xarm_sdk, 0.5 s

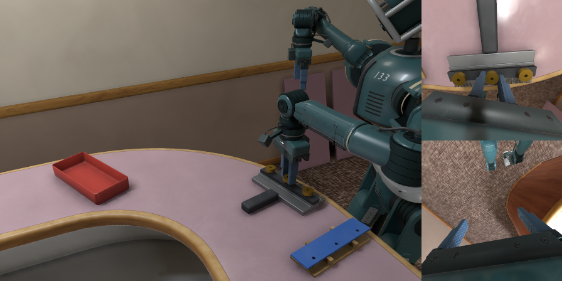R 304 -178 177, 0 0 -100, 0 100 0, 110. L 396 242 50, 1 0 -100, 33 -94 1, 27. Base. Camera 541 1084 590, 6 -89 -45, -100 -5 -5
right.set_servo_cartesian([304.4, -178.1, 177.4, 179.9, 0.0, 179.9])
right.set_gripper_position(850)
left.set_servo_cartesian([396.4, 241.9, 50.2, 179.7, -0.2, 19.4])
left.set_gripper_position(210)
base.move(0.0, 0.0, 0.0)

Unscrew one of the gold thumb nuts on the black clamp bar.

right.set_servo_cartesian([304.3, -177.9, 177.1, 180.0, 0.0, 180.0])
left.set_servo_cartesian([396.9, 242.5, 50.3, 179.5, 0.3, 83.6])
left.set_gripper_position(178)
base.move(0.0, 0.1, 0.0)
